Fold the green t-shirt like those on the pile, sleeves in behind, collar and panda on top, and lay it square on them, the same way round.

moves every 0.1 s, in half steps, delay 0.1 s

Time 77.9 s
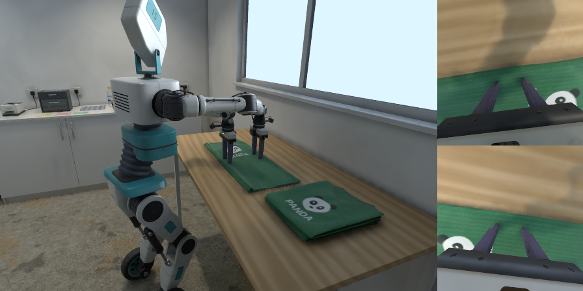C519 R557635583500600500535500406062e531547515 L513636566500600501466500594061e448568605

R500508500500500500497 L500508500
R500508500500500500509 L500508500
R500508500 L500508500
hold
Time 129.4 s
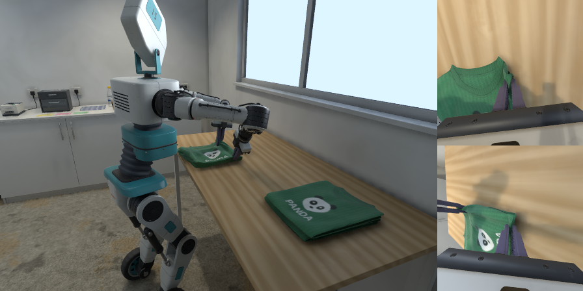C519 R523631568480582554529557423008e533549462 L501636630486599495593515534009e437552629

R494464497501500495500 L487466498e482470522
R492460498501500495500 L488456495501500497500
R492456498502500492500 L489448497501500495500
R489450497502500492500 L487446498501500495500
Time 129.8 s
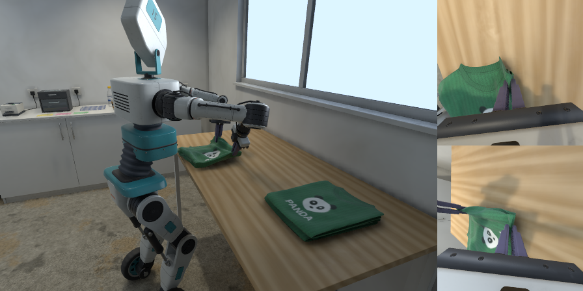C519 R521623568484582555531557424008e532547459 L498628629488599496593512535007e433547633

R488446495500500493500 L484442496500500496500
R488444495502500492500 L483438494501500497500
R490444494501500490500 L484436496502500496500e477460516
R488442495501500490500 L485436495501500495500e474458515
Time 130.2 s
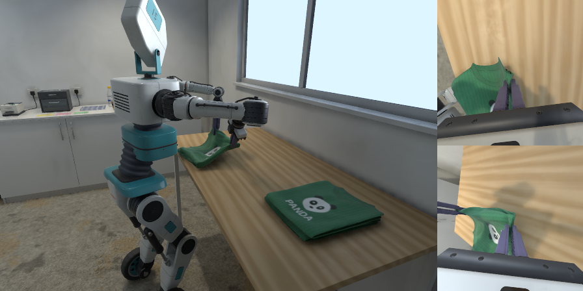C519 R519611567490582556535556425008e531543455 L495615628492600497593508535007e427539639

R489442497502500492500 L484436496501500495500
R488444495502500492500 L484438496
R488446495502500492500 L485442495501500497500
R489450497500500493500 L486444496501500495500
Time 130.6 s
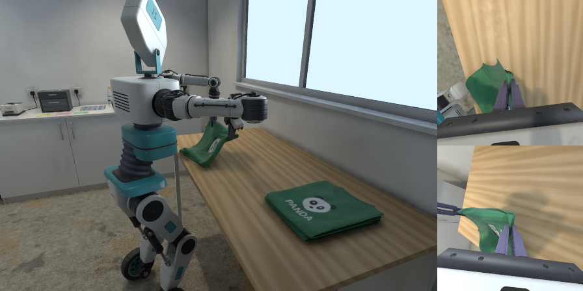C519 R516598566496582558539554426008e530539453 L491601627496600499594504535007e421531642

R492454498500500493500 L486448496
R491458496500500493500 L489454497501500497500
R494464497501500495500 L491462496501502497500e487476501
R495470499e497484499 L492468498501500497500
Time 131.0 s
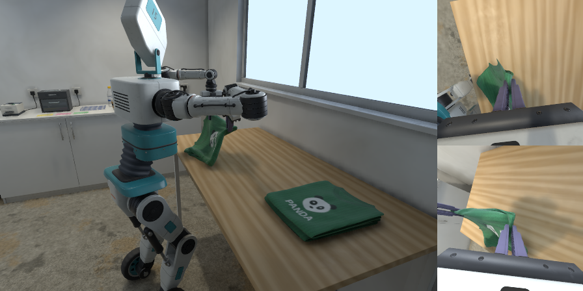C519 R514589565500581558541553426008e529536452 L489590626499600500594501535007e416526643

R497482499501500497500 L496482500
hold
L500500500
hold
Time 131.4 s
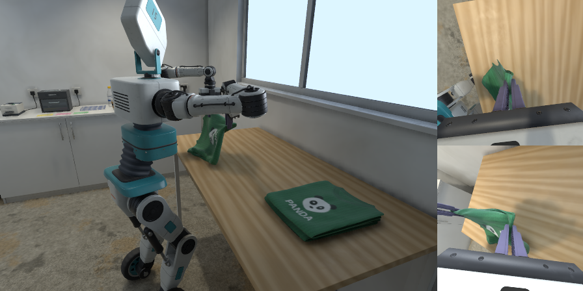C519 R514585565502581559542553426008e529534452 L488587626500600500594500535007e415523643

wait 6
R499498498 L500498500
R499486498 L500488500501500497500
R500474500499500503500 L498474501501500495500
R498464501500498504500 L497464499503500494500
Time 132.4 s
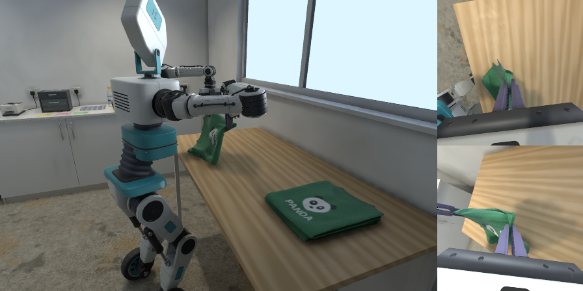C519 R514584565501581559542553426008e529533452 L488585626502600500594498535007e414522644

R497460499 L497460499503500494500
R499456498502500503500 L497456499503500494500
R499452498502500503500 L497452499502500492500
R499448498500500504500 L497448499504500491500
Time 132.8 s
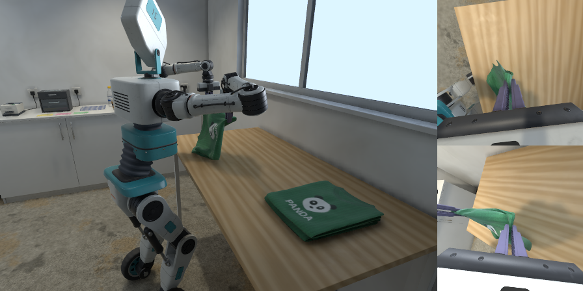C519 R513576565499581559541554427008e528532452 L487577626506600502594493535007e411519644

R497446499501498506500 L496446500504500491500
R498442501501498506500 L497440502503500489500e477470497
R498440501500500504500 L497440499503502489500
R497438499500500504500e498474508 L497438499506502490500
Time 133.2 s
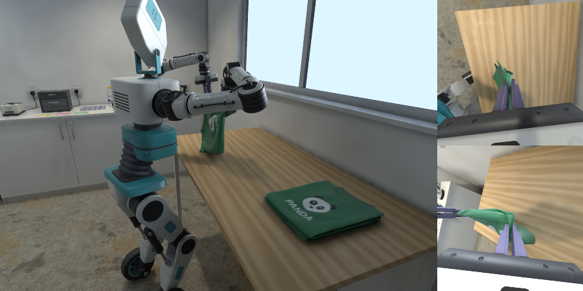C519 R513564565495580560540557428008e528529452 L487565625514599505593485535007e407514643

R499436498501500506500 L497436499504500491500
R499436498501500506500 L497434499503500489500
R497438499503500505500 L497436499505500488500
R496438500503498505500 L496438500505500488500
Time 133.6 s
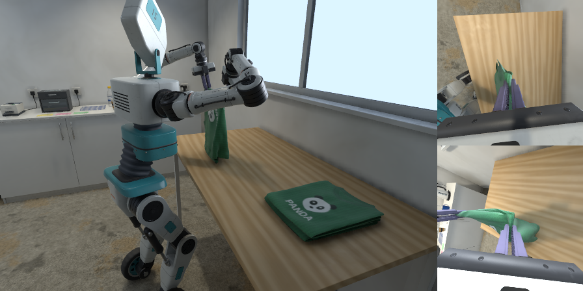C519 R513550564492579560537559428008e528524454 L486551625522597508591477533007e404509642

R496438498501498506500 L497438499505500488500e483474491
R499440498501500506500 L498442501503500489500e485474490
R497444499 L497444499504500491500
R497448499500500504500 L497446499504500491500
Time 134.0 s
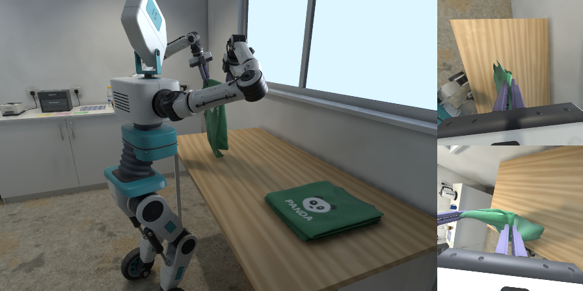C519 R512536564488578562535561429008e528520457 L486538625530595511589468532007e400504640

R499450498501500506500 L497450499504500491500
R500454500e496480509 L498456501502500492500
R500460500502500503500e494480506 L498458501502500492500
R499464498 L497464499503500494500
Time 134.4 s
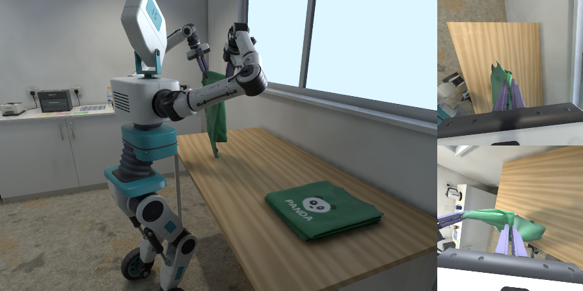C519 R512526564485577562533563430008e528516460 L485527625536592513587461532007e399500639

R499470498501500502500 L499470498502500496500
R498482501 L500482500501500497500
R500494500
hold
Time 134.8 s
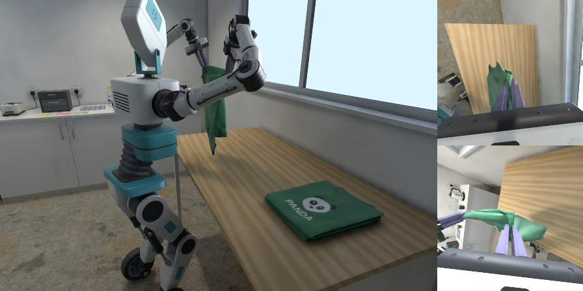C519 R511519564484576563532564430008e527513462 L485520625539591514585458531007e398498637

hold
hold
hold
R502500499
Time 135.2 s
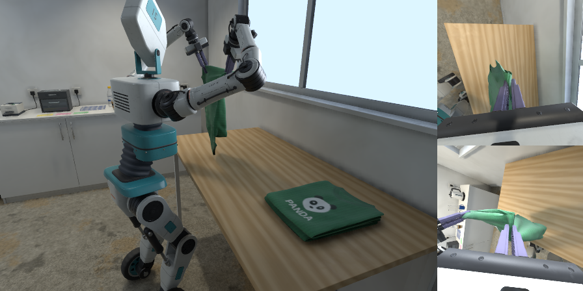C519 R511519564484576563532564430008e527513462 L485520625540591514585458531007e398498637

hold
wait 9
R500496500 L500496500
R500484500e500484500 L500484500e496480498
R500468500e500468500 L500468500e495464499
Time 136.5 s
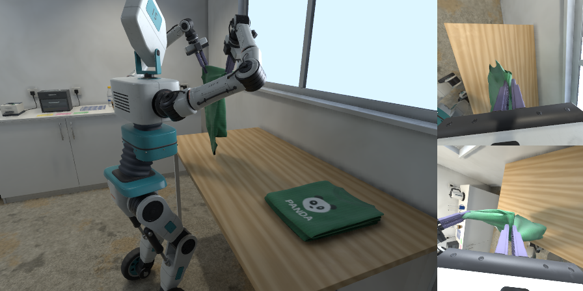C519 R512519564484576563532564430008e527513462 L485520625540591514585458531007e398498637

R499456498e500458500 L498456501e498458501
R499456498e500458500 L498456501e500458500
R502464499e501462497 L500464500e498460501
R502480499e501476497 L500480500e498476501
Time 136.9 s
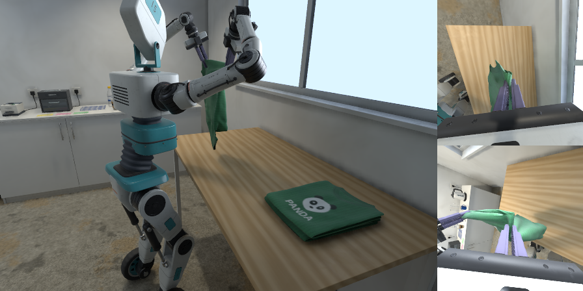C519 R511511564484576563532564430008e527505462 L485512625540591514585458531007e398490637

hold
hold
hold
hold
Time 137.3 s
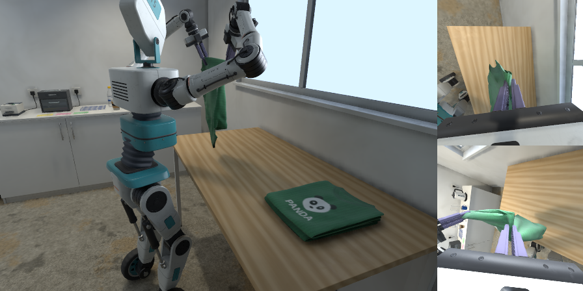C519 R512508564484576563532564430008e527502462 L485509625540591514585458531007e397487637

hold
B498500500
B490500500
B477500500
B464500500
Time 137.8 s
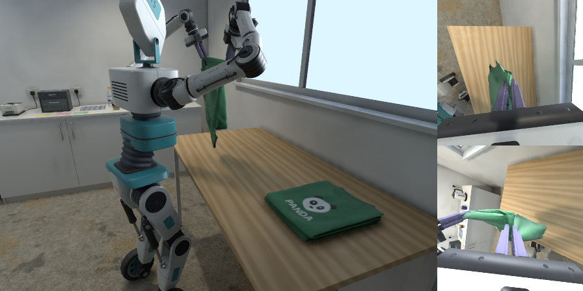C519 R511508563484576563532564430008e526502461 L484510624539591514585458531007e396487636

B453500499
B446500499
B441500500
B438500500
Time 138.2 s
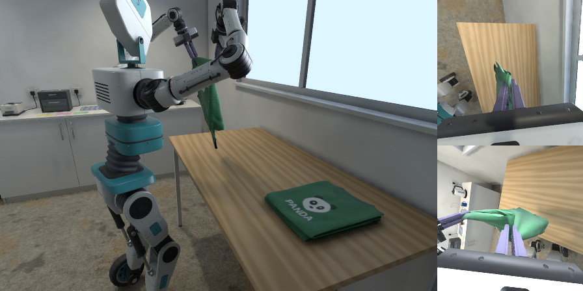C519 R496508550484576563532564430008e511502448 L469509611540591514585458531007e382487624

B439500500
B444500499
B452500499
B461500500
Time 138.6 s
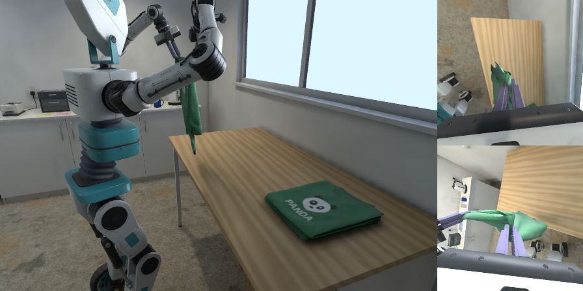C519 R475508532484576563532564430008e491502431 L449509594540591514585458531007e362487607

B472500500
B485500500
B496500498
B501500494
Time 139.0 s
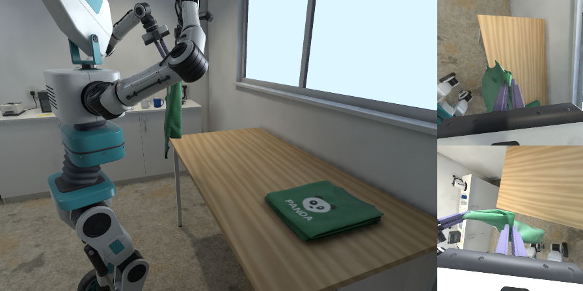C519 R465508524485576563532564430008e481502422 L439509585540590514585457531007e352487598

B502500487
B500500480
L501498497 B499500472
B499500466
